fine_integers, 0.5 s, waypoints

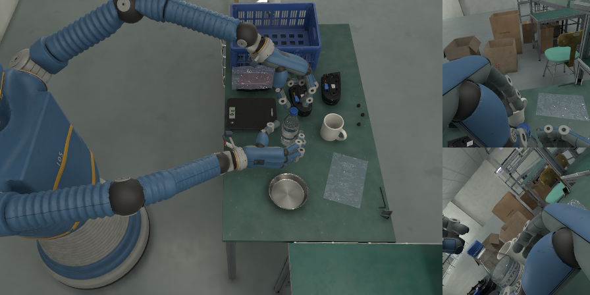R 993 162 859, 52 84 -19, 85 -52 0, 78, tips 27 23 198, 37 127 200, 7 128 200, -22 126 194. L 1010 205 992, 15 -38 -91, -98 -18 -9, 39, tips 27 -45 197, 41 -110 199, 11 -110 199, -18 -65 104. Camera 797 -664 2124, -4 51 -86, 100 2 -4
99309,16190,85857,-17814,-9960,-14661,7837,2682,2313,19822,3683,12670,19971,720,12810,19950,-2178,12632,19372,101017,20509,99240,22050,-18769,5495,3880,2715,-4506,19667,4146,-10981,19941,1058,-10971,19866,-1834,-6466,10422

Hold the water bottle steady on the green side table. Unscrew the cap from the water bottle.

100644,18612,85725,-17877,-9935,-14795,6421,2683,3027,19810,3677,11907,19969,725,12037,19943,-2177,12077,19373,100841,19759,95901,19127,-21172,5175,3590,2648,-4871,19653,4150,-10583,19928,1134,-10672,19850,-1835,-6462,10408
